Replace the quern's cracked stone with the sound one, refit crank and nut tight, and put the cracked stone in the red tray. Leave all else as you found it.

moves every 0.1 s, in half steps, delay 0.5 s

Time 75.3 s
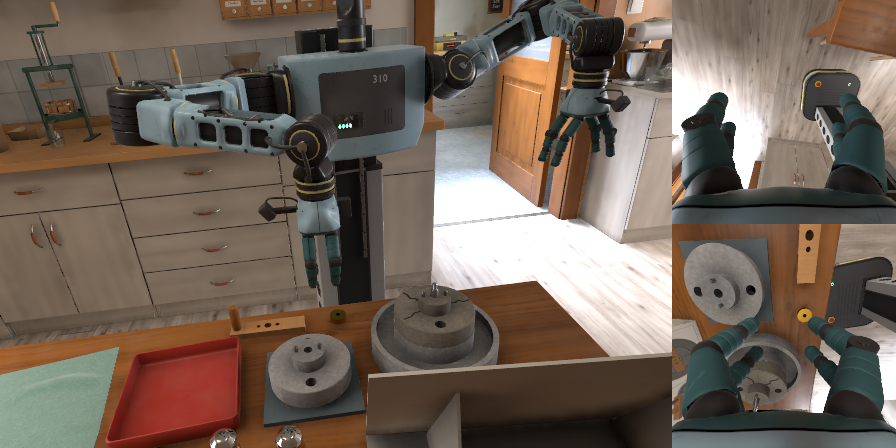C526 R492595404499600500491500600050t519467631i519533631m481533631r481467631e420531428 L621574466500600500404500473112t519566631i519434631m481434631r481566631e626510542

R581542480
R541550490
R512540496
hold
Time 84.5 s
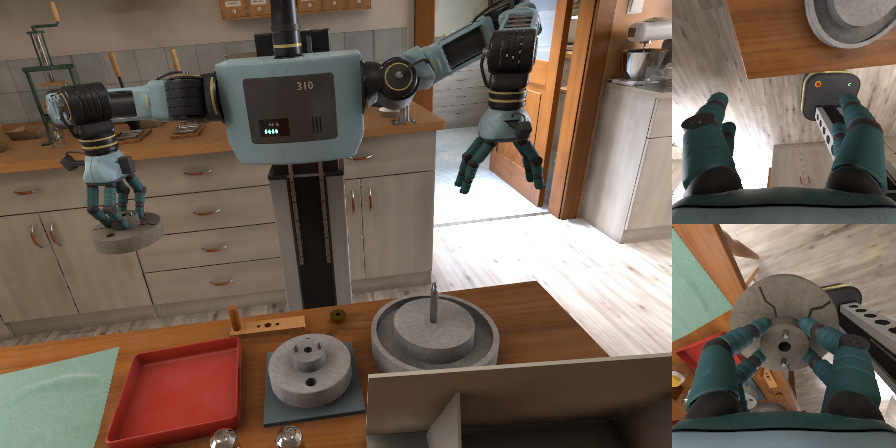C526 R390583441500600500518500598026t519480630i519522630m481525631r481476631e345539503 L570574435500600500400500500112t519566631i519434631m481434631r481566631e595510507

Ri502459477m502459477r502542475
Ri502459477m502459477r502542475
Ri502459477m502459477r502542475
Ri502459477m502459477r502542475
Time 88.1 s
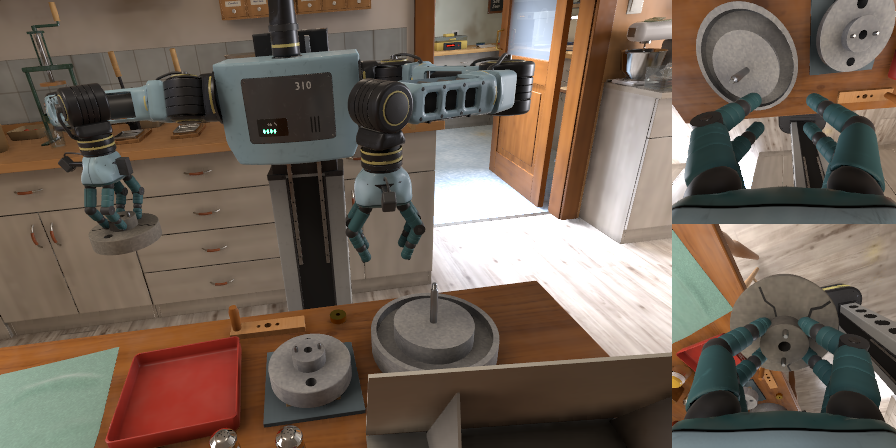C526 R389583441500600500518500598026t519480630i519522631m481525631r481476631e345539503 L512585397501600502400501500047t519531631i519469631m481469631r481532631e573535446

Ri502460477m502459476r502542474 L457574471
Ri502460477m502459476r502542474 L482558487
Ri502460477m502459476r502542474 L497534498
Ri502460477m502459476r502542474
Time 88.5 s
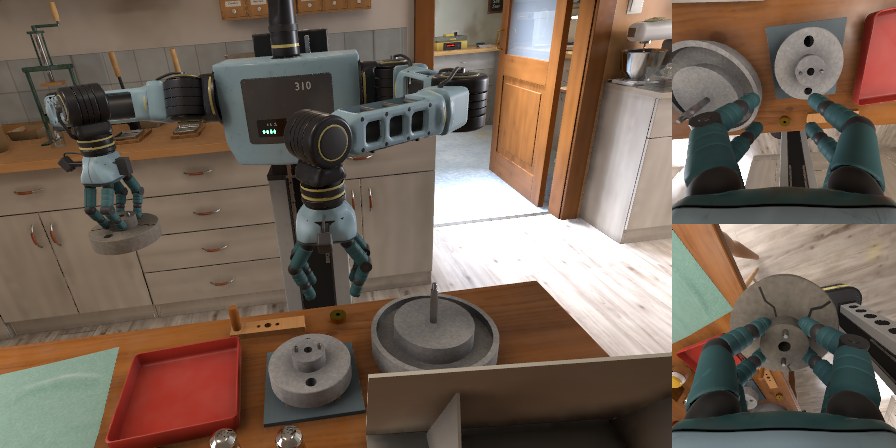C526 R389583441500600500518500598026t519480630i519522631m481525631r481476631e345539503 L491592383501600502400501500049t519533631i519467631m481467631r481533631e551537435

Ri502460477m502459476r502542474
Ri502460477m502459476r502542474
Ri502460477m502459476r502542474
Ri502460477m502459476r502542474
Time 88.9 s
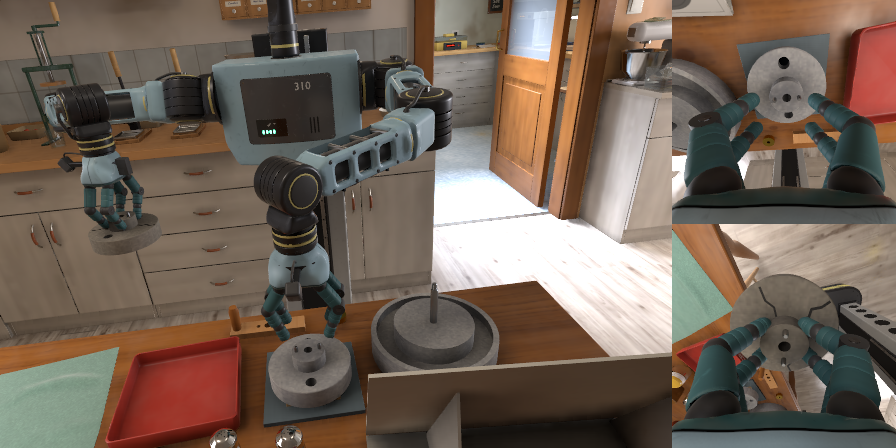C526 R389583441500600500518500598026t519480630i519522631m481525631r481476631e345539503 L483605378500600501400500500050t519533631i519467631m481467631r481533631e536543433

Ri502460477m502459476r502542474 L505498503
Ri502460477m502459476r502542474 L502506504
Ri502460477m502459476r502542474 L500524504
Ri502460477m502459476r502542474 L494544506
Ri502460477m502459476r502542474 L497554505
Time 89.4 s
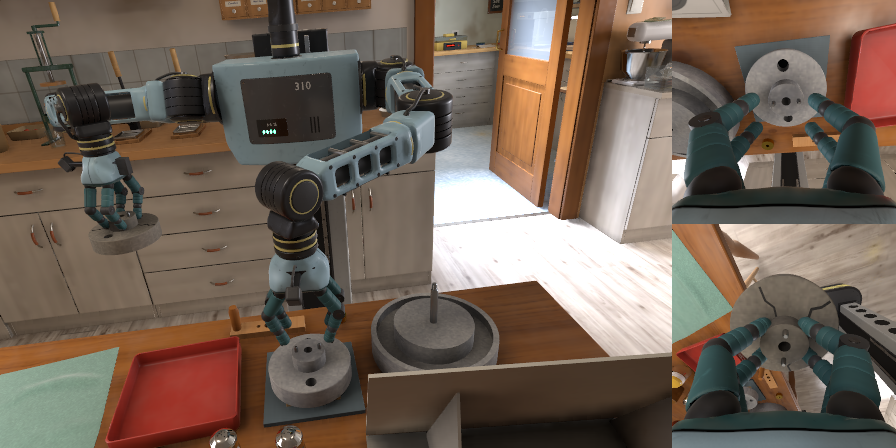C526 R389583441500600500518500598026t519480630i519522631m481525631r481476631e345539503 L483605378500600500400500500050t519533631i519467631m481467631r481533631e536544433

Ri502460477m502459476r502542474 L497552505
Ri502460477m502459476r502542474 L501542503
Ri502460477m502459476r502542474 L502530504
Ri502460477m502459476r502542474
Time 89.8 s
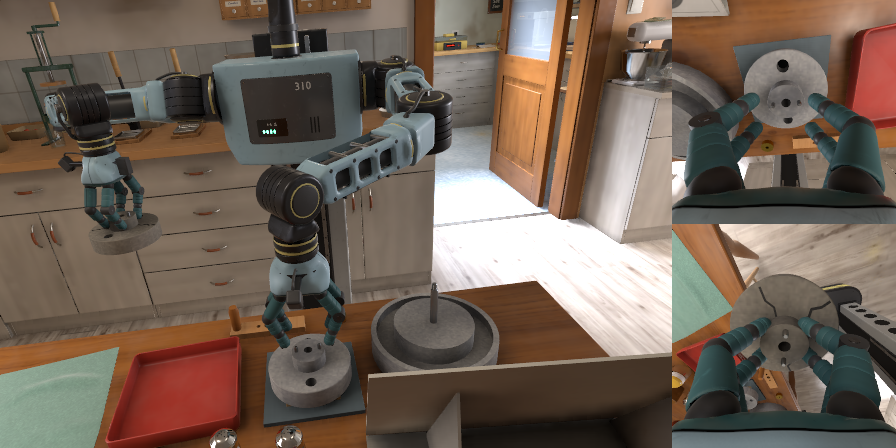C526 R389583441500600500518500598026t519480630i519522631m481525631r481476631e345539503 L483609378500600500400500500050t519533631i519467631m481467631r481533631e536545433

Rt499524490i502460478m502459477r502542474
Ri502460478m502459477r502542474
Ri502460478m502459477r502542474
Ri502460477m502459476r502542474
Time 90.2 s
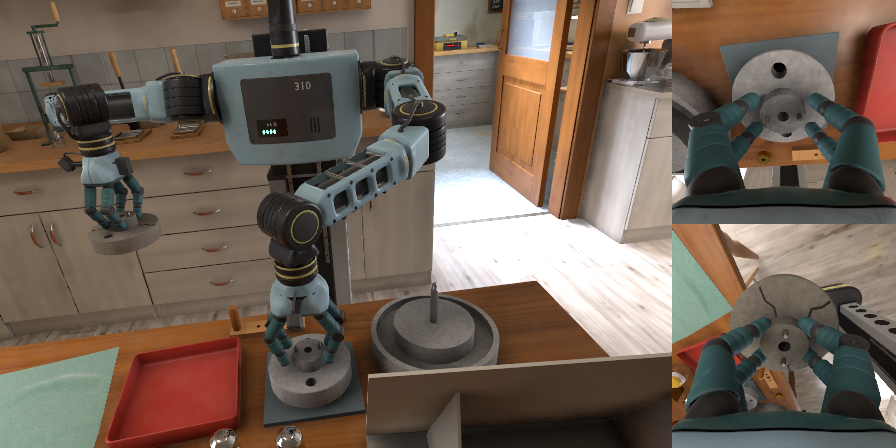C526 R389583441500600500518500598026t519480630i519522631m481525631r481476631e345539503 L482617378500600501400500500050t519533631i519467631m481467631r481533631e534549433

Ri502460477m502459476r502542474
Ri502460478m502459477r502542474
Ri502460478m502459477r502542474
Ri502460478m502459477r502542474 L504496505
Ri502460478m502459477r502542474
Ri502460478m502459477r502542474
Ri502460478m502459477r502542474 L505498503
Ri502460478m502459476r502542474
Ri502460478m502459476r502542474
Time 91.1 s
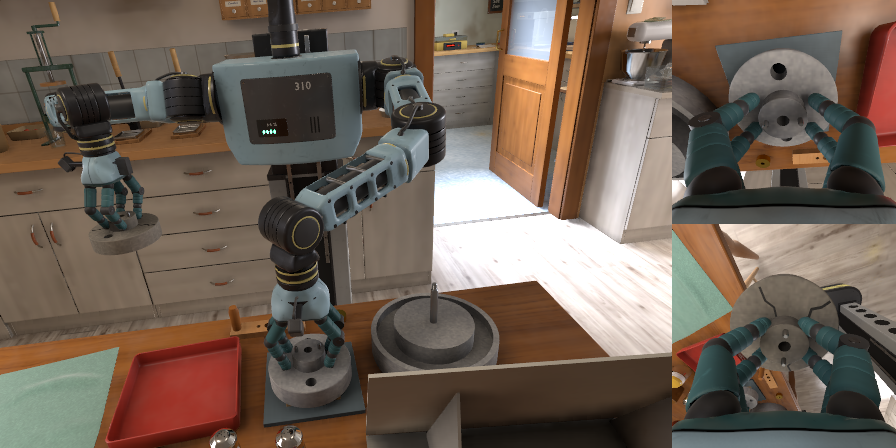C526 R389583441500600500518500598026t519480630i519522631m481525631r481476631e345539503 L482618378500600500400500500050t519533631i519467631m481467631r481533631e534549433

Ri502460478m502459477r502542474 Lt500497500i500503500m500503500r500497500
Ri502460478m502459477r502542474 Lt500495500i500505500m500505500r500495500
Ri502460478m502459476r502542474 Lt500494500i500505500m500505500r500495500
Ri502460478m502459476r502542474 Lt500494500i500505500m500505500r500495500
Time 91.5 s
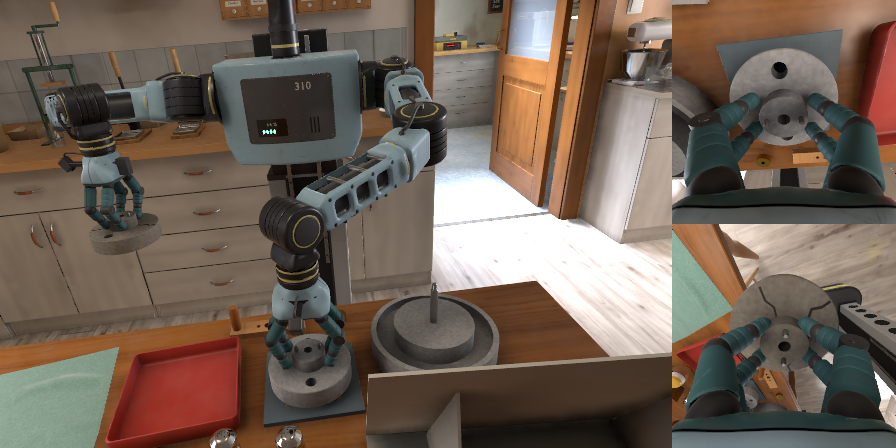C526 R389583441500600500518500598026t519480630i519522631m481525631r481476631e345539503 L482618378500600500400500500050t519533631i519467631m481467631r481533631e535549433

Ri502460478m502459476r502542474 Lt500494500i500505500m500505500r500495500
Ri502460478m502459476r502542474 Lt500499500i500506500m500506500r500494500
Ri502460478m502459476r502542474 Li500501500m500506500r500494500
Ri502460478m502459476r502542474 Lt500490497i500512497m500512497r500488497
Ri502460478m502459476r502542474 Lt500479493i500526490m500526490r500474490
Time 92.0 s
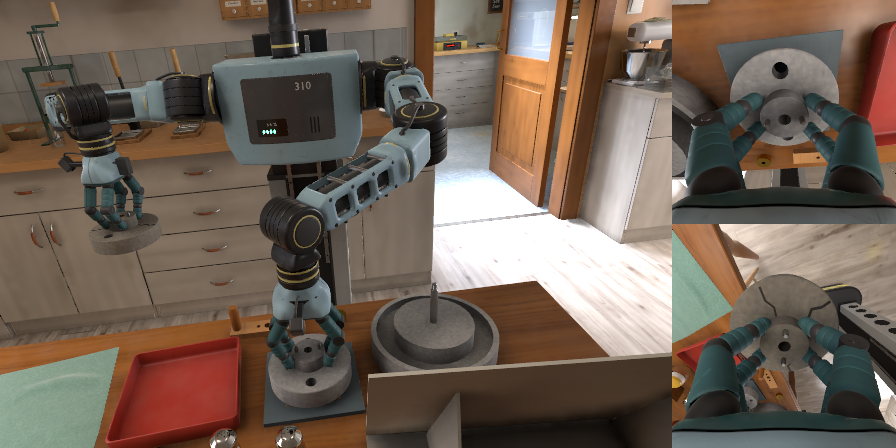C526 R389583441500600500518500598026t519480630i519522631m481525631r481476631e345539503 L482618378500600500400500500041t519528632i519471631m481471631r481529631e535549433

Ri503460478m502459476r502542474 Lt500475490i500533485m500532485r500467485
Ri503460478m502459476r502542474 Lt500473489i500536482m500536482r500464482
Ri503460478m502459476r502542474 L502484504t500471487i500539479m500539478r500462479
Ri503460478m502459476r502542474 L505464503t499470486i500541477m500541476r500460477
Ri503460478m502459476r502542474 L521436508
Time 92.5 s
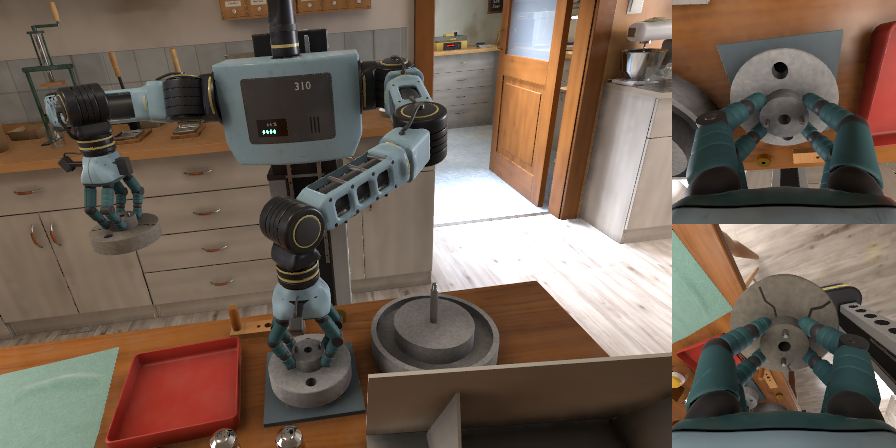C526 R389583441500600500518500598026t519480630i519522631m481525631r481476631e345539503 L482618378500600500400500500035t519525631i519475631m481475631r481525632e535549433

Ri503460478m502459476r502542474 L543408515497502501500t499471487r500461478
Ri503460478m503459476r502542474 L573386527
Ri503460478m503459476r502542474 L601380535499504502500
Ri503460478m503459476r502542474 L621382540502506501500
